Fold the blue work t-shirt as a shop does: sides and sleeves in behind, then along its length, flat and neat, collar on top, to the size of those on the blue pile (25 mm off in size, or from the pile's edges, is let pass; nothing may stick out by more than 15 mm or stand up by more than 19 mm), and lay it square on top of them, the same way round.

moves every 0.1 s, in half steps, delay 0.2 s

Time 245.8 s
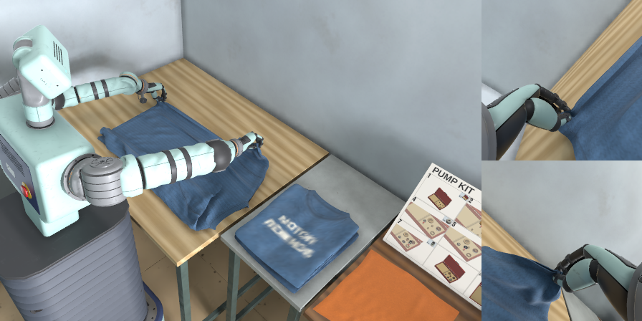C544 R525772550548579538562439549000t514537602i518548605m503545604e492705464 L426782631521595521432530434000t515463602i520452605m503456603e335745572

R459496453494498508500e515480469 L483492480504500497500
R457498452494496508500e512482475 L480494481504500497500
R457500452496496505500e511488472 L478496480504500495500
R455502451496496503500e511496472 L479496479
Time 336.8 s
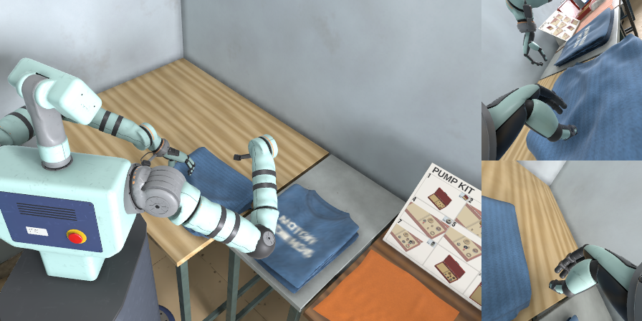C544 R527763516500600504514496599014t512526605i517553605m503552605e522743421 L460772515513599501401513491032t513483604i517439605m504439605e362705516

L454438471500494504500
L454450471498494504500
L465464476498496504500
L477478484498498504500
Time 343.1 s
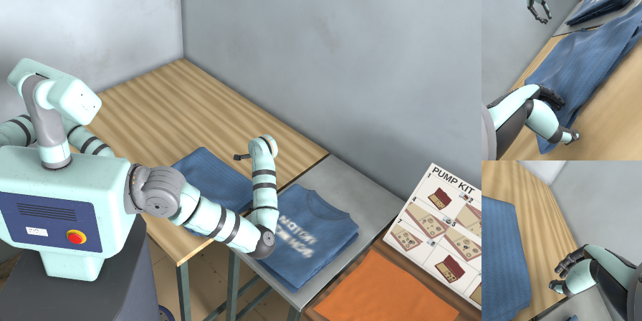C544 R527763516500600504514496599014t512526605i517553605m503552605e522743421 L439788498500600500422500438048t512491604i518430605m503430605e357719514

L500498500t501496500i500502500m500501500
L502498501t501491500i500505500m500502500
L502498501t500496500m500505500
L502498501t500495500m500502500
L502498501t500499500m500502500
L501498503t500497500i500505500m500505500
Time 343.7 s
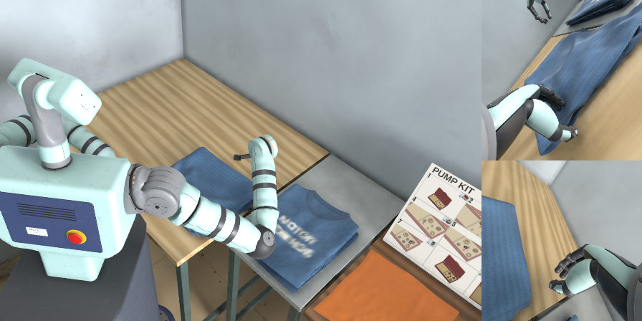C544 R527763516500600504514496599014t512526605i517553605m503552605e522743421 L440788498500600500422500438039t513485604i518434605m503434605e358719514

L501498503t500497500
L502498501t500496500i500505500m500505500
L502498501i500505500m500505500
Li500502500m500501500
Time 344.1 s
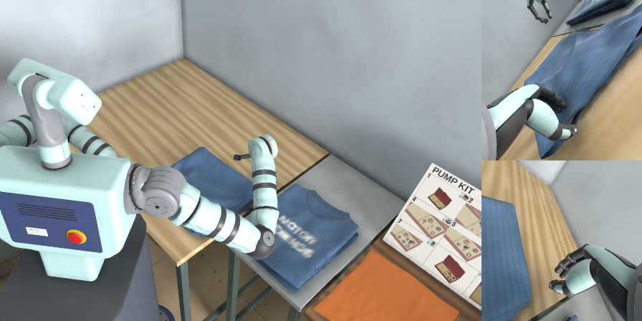C544 R527763516500600504514496599014t512526605i517553605m503552605e522743421 L441788499500600500422501438033t513483604i518438605m503437605e358719514

L500498500t500492498i500506499m500503499
L502498501t500497500i500504500m500504500e509492500
L502498501t500497500i500504500e509492500
L502498501t500499501i500504500m500503501
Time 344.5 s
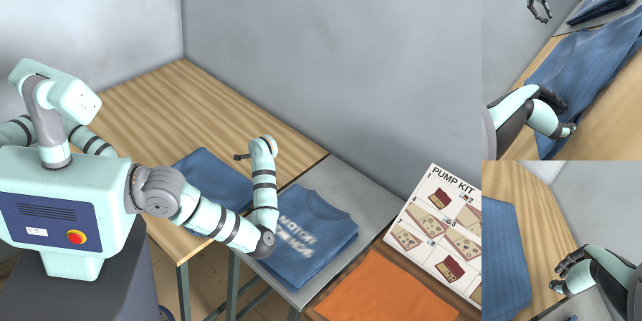C544 R527763516500600504514496599014t512526605i517553605m503552605e522743421 L441788500500600500422500438023t513477604i518442605m503442604e359718514

L501498503t500498500i500505500m500504500
L501498503t500497500m500505500
L502498501t500496500i500505500m500505500
L502496501i500505500m500504500
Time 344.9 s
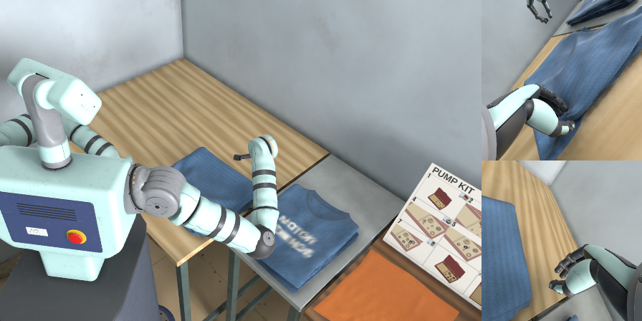C544 R527763516500600504514496599014t512526605i517553605m503552605e522743421 L442788500500600500422500438016t513476604i518447605m504446605e360718514

L502496501t500497500i500505500m500505500
L502498501t500496500i500505500m500505500
Li500506500m500505500
Lt499496500i500506500m500505500
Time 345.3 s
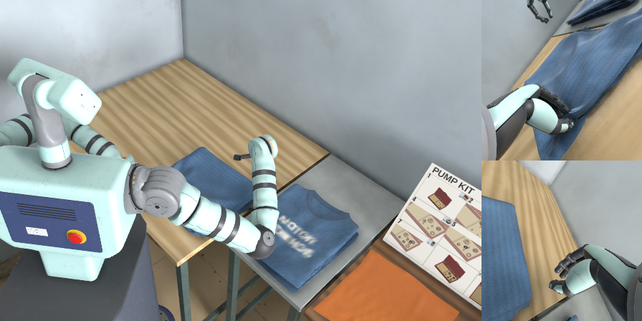C544 R527763516500600504514496599014t512526605i517553605m503552605e522743421 L443788501500600500422500438008t513472604i518452606m504452605e360718514

Lt499495500i500507499m500505500
Li500507498m500506500
Lt500493499m500506499
Lt500492498i499506498m500503498
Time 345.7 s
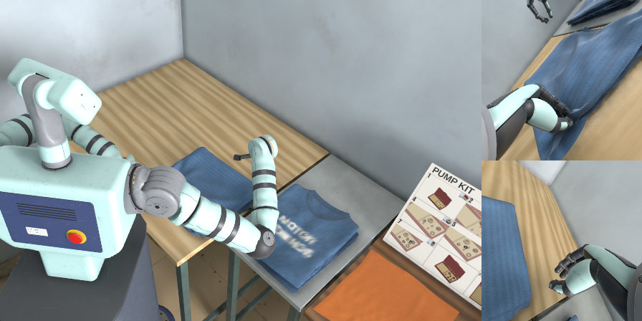C544 R527763516500600504514496599014t512526605i517553605m503552605e522743421 L443788501500600500422500438002t513471605i518456606m503456606e360718514

Lt501483494i498511495m501506496
Lt502476490i497516493m501508495
Lt502475489i498517492
Lt502476490
hold
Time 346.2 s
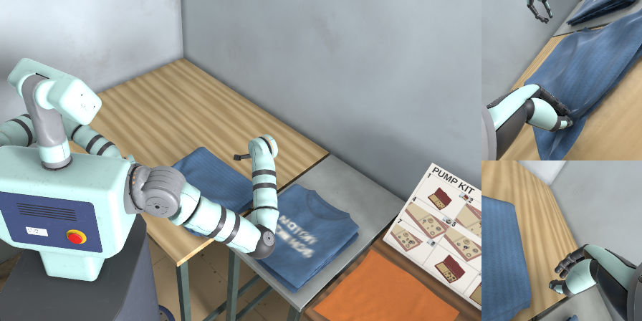C544 R527763516500600504514496599014t512526605i517553605m503552605e522743421 L443788501500600500422500438000t513470605i518458606m504457606e360718514

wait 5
L496490498
L494482499
L493474501499500502500
L493470501
